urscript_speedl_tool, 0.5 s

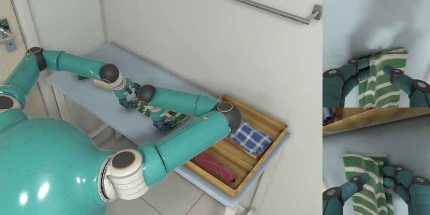R 36 937 936, 33 87 36, -57 49 -66, 24, tips 0 -21 146, 12 20 146, -12 20 147. L -109 937 1061, 33 87 37, 57 -50 65, 24, tips 0 21 145, 12 -20 147, -12 -20 147. Base. Camera 966, 1 68 73, 100 -1 0

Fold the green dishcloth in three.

speedl(in_tool([0.000, 0.003, -0.051, -0.50, -0.01, 0.01]), a=5) # right
rq_move(206) # right
set_thumb([0.000, 0.000, 0.000]) # right
set_index([0.000, 0.000, 0.000]) # right
set_middle([0.000, 0.000, 0.000]) # right
speedl(in_tool([-0.001, -0.003, -0.050, 0.51, 0.00, 0.00]), a=5) # left
rq_move(206) # left
set_thumb([0.000, 0.000, 0.000]) # left
set_index([0.000, 0.000, 0.000]) # left
set_middle([0.000, 0.000, 0.000]) # left
set_base([0.000, 0.000, 0.000])
